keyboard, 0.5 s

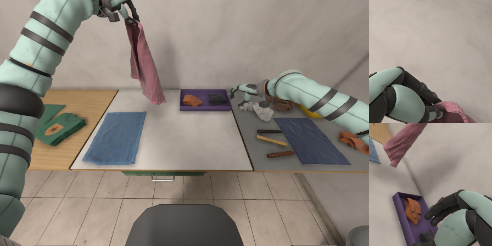R 234 354 446, -15 97 21, -57 -26 78, 37, tips 13 14 104, 18 64 105, 3 64 105. L -181 92 585, 26 77 59, -31 64 -70, 0, tips 12 -32 105, 18 -45 106, 4 -45 106. Base. Head 0 45. Camera 1438, 0 75 66, 100 0 0

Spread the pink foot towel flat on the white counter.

L> x1
